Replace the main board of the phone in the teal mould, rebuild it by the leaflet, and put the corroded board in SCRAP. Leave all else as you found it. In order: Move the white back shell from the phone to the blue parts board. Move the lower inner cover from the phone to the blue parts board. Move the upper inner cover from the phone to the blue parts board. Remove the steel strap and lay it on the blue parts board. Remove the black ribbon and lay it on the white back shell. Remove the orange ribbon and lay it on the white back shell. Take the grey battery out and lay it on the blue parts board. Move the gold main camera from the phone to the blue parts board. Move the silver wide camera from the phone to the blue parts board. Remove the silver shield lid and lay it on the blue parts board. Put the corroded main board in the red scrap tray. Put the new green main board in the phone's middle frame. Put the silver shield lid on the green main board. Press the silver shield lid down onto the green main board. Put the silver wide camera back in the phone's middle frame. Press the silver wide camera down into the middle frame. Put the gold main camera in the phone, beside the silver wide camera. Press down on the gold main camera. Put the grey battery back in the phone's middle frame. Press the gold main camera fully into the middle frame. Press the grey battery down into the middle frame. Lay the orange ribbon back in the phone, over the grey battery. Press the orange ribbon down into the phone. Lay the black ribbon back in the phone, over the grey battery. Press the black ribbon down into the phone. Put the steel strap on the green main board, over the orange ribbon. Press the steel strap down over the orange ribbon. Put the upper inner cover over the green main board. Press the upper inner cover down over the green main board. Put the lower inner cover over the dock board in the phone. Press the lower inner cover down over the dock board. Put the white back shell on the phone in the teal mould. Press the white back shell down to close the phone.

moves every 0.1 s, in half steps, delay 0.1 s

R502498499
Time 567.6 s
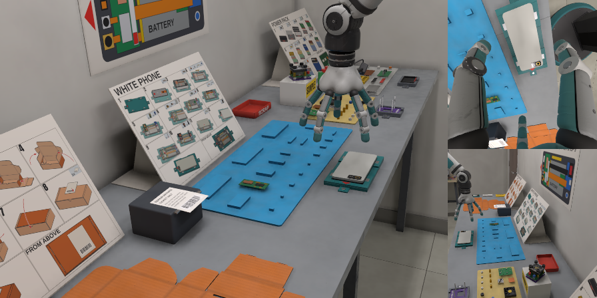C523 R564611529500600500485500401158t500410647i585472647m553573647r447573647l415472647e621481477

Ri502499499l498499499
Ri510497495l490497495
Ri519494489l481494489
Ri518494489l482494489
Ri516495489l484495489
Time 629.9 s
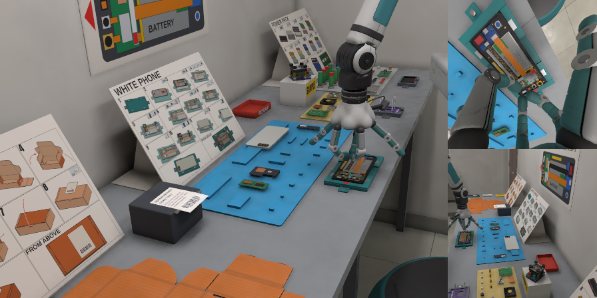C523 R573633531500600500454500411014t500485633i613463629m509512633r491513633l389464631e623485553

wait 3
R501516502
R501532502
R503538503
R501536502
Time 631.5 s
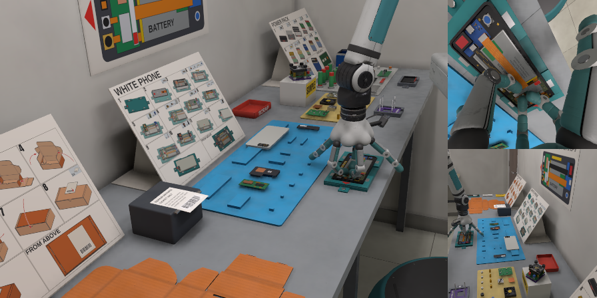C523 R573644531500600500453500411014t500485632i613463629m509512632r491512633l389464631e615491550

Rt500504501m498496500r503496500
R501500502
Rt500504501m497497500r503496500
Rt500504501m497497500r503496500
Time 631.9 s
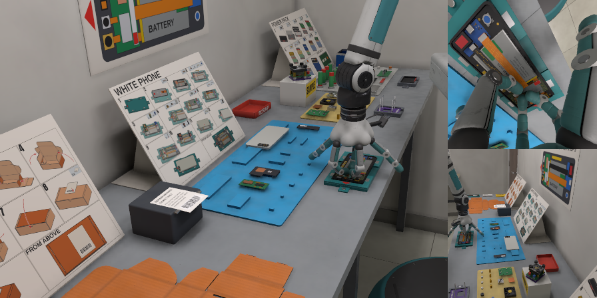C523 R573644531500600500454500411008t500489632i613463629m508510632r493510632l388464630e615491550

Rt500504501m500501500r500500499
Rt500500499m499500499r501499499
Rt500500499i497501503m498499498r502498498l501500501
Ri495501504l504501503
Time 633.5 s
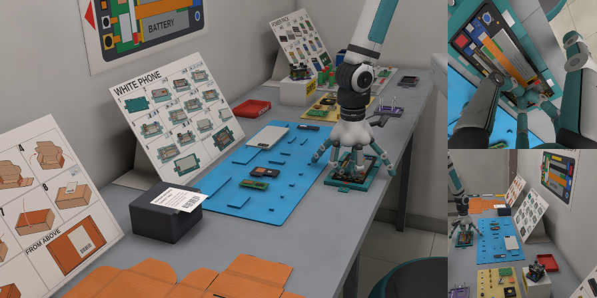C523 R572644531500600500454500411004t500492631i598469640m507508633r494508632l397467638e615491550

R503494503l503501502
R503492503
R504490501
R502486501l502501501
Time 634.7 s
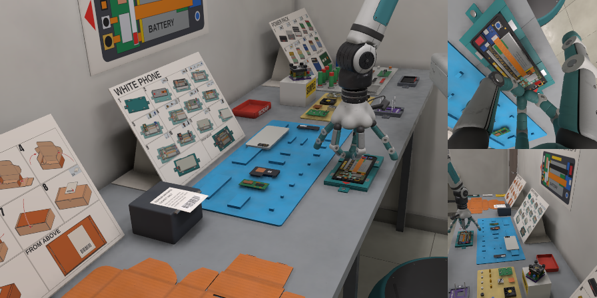C523 R573633531500600500454500411003t500492631i597469641m507508632r493507632l403468641e623485553

hold
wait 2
R486498511498512499500
R469498520501528498500
R452498530501542498500
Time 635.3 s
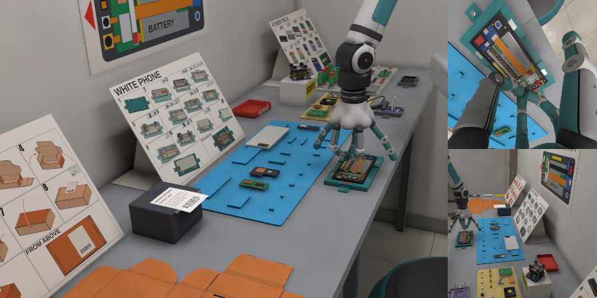C523 R571633532500600500450500413003t500492631i597469641m507508632r493507632l403468641e623485553

R439500537502554499500
R429498544502564499500
R424498547503570497500
R421498548505570497500
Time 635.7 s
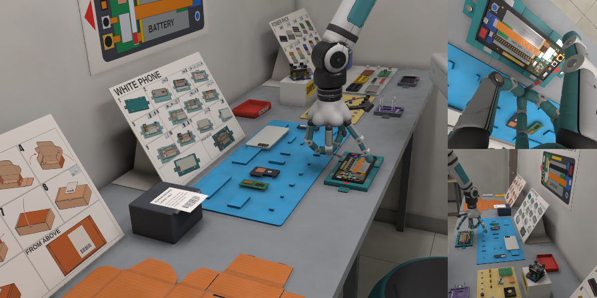C523 R558633539502600501421502439003t500492631i597469641m507508632r493507632l403469641e616489556

R421498548506570500500
R421498548506570500500
R421498548504570499500
R421498548506570500500
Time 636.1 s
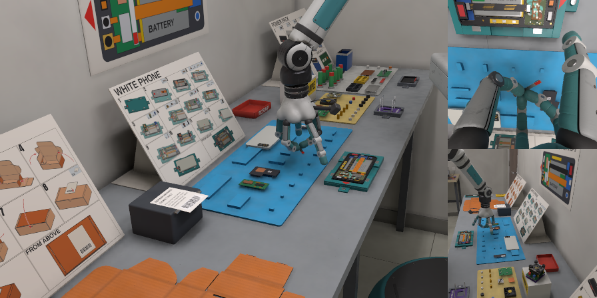C523 R540633550505600503401506489003t500492631i597469641m507508632r493507632l403469641e606496561

R421498548508570500500
R421498548508570500500
R424500547506570502500
R429510544506564502500
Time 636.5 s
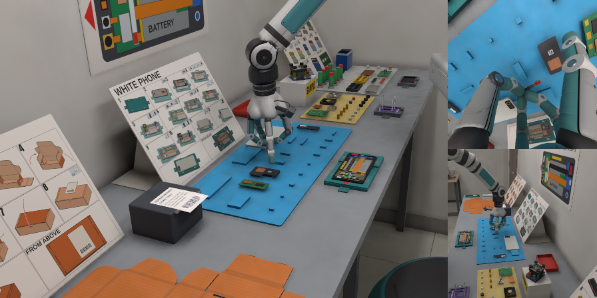C523 R522633560508600504409506542003t500492631i597469641m507508632r493507632l403469641e596506565

R439524538508556502500
R462540522506534502500
R487546509502514501500
R499534504
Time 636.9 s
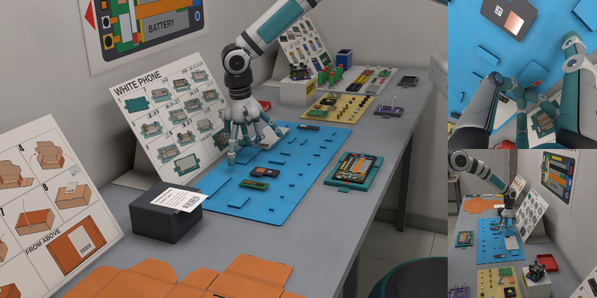C523 R509639568510599505433503574003t500492631i597469641m507508632r493507632l403469641e588519568

R501520502
R504512501
R504512501
hold
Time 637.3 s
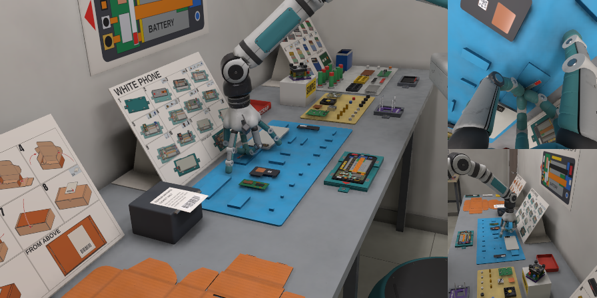C523 R509644568509600504434503575003t500492631i598467640m507508632r493507632l403469641e586522569

R504508499
hold
hold
R505506497504500499500
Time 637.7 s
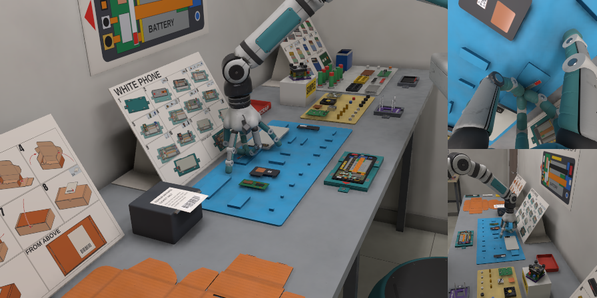C523 R509644568508600503434503575003t500492631i598467640m507508632r493507632l403469641e586522569

hold
R504506499504500499500
R504506499502500501500
R504504499502500501500
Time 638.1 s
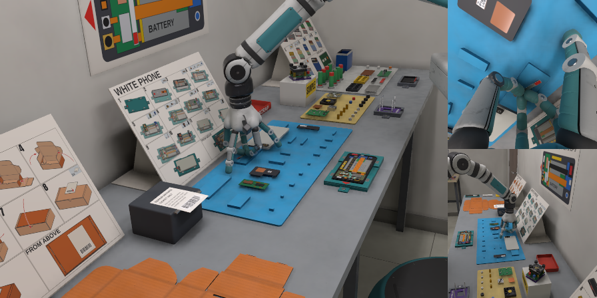C523 R509644568506600503434502575003t500492631i598467640m507508632r493507632l403469641e587521569

hold
R504502499502500501500
R504502499501500502500
R504502501
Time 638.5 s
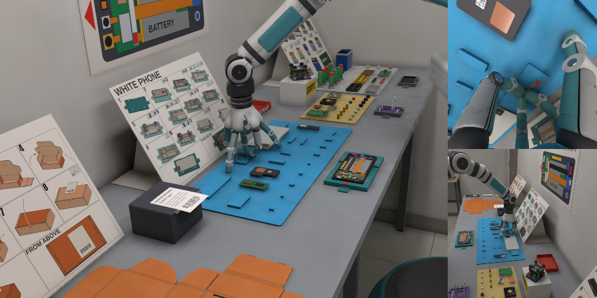C523 R509645568504600501434502575003t500492631i597467641m507508632r493507632l403469641e587520569

R504502501502498501500
R504502501501498502500
R504500501499500502500
R504500501499500502500
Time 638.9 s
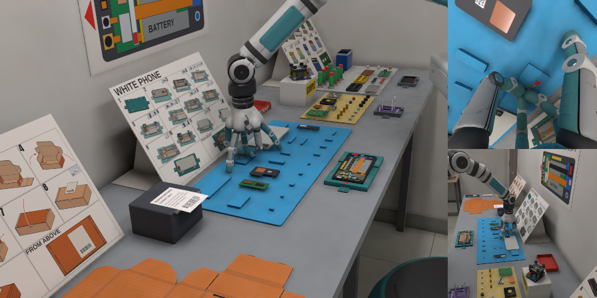C523 R509645568502600501434501575003t500492631i597467641m507508632r493507632l403469641e588519570

hold
R502498501499500502500
R502498501499500504500
hold
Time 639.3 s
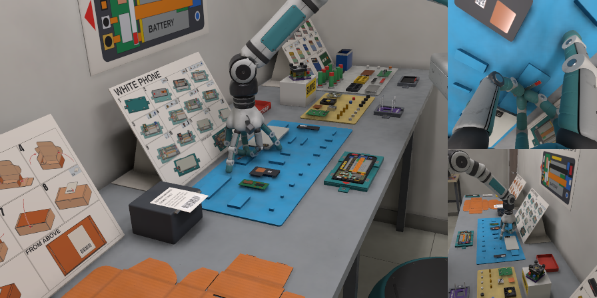C523 R509645568501600500434500575003t500492631i597468641m507508632r493507632l403469641e588518570

hold
hold
Ri502500499r502499499l499499499
Rt500498500i507498495m500502499r500502499l496498497
Rt500494501i512496491m502504500r498504500l487496490
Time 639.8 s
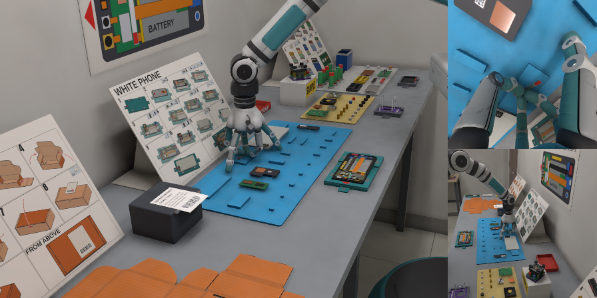C523 R509645568500600500434500575003t500492631i598468641m507508632r493507632l402468641e588518570

Rt500493501i512496491m502505500r498505500l486496489
Rt500494501i510497492r498504501
Rt500496501m501502501
R502496501t500499500i502499498l498499499
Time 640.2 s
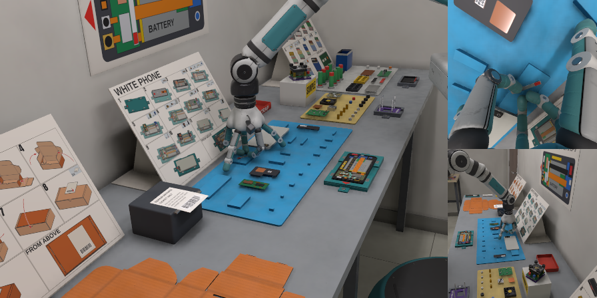C523 R509645568499600500434500575013t500485632i611464631m509512632r492511632l390464631e588518570

R502490501
R501482502t500501500
R503472503
R509460498500498500500
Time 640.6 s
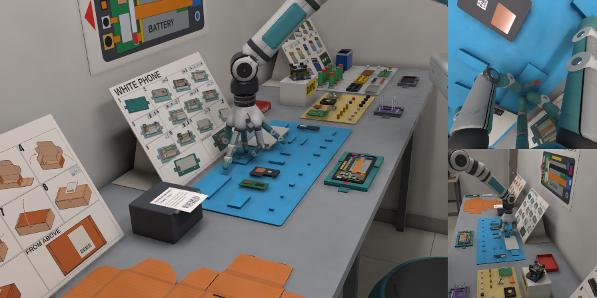C523 R509643568499600500434500575015t500484633i612463630m509513633r491512633l387463629e589517570

R522444490500494500500
R547448476500486500500
R577470458498476499500
R597490447499470498500
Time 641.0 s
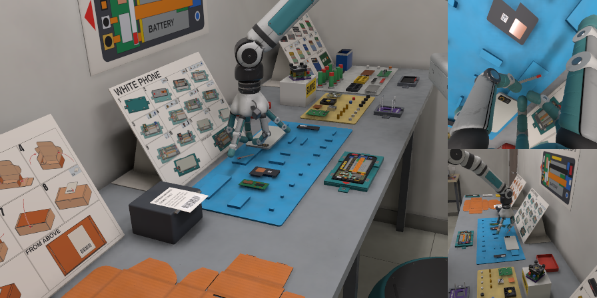C523 R514634565499600500430499571015t500484633i613463629m509513633r491512633l388463630e595508569

R604496445499466498500
R604498443498466499500
R604498443498466499500
R604498445496466499500
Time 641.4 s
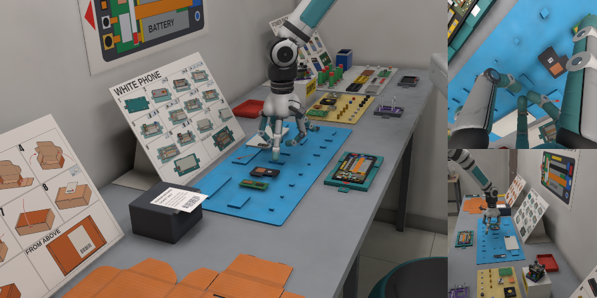C523 R535633553500600499415500552015t500484633i613463629m509513633r491512633l388463630e606496563

R604498445496468499500
R599498446499470498500
R592498450499470498500
R576502460496476499500
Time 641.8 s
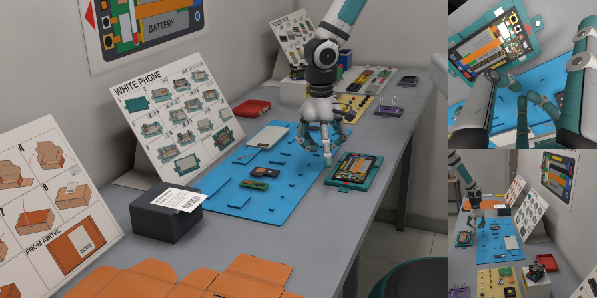C523 R558632540500600498404501529015t500484633i613463629m509513633r491512633l388463630e617488558

R556506473498482499500
R534506485498490499500
R514502494
hold
